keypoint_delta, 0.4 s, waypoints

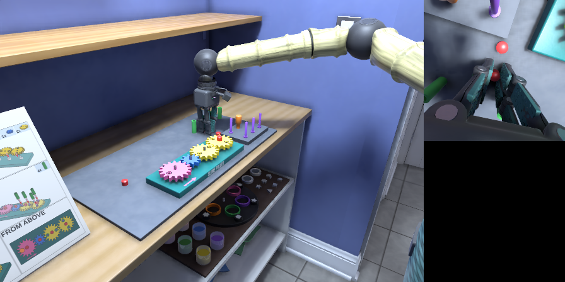R -15 459 1014, 0 100 0, -58 0 -81, 15. Base. Camera 491, 0 45 89, 100 0 0

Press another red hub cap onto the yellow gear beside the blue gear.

R499495500491499488509499512 B500500500
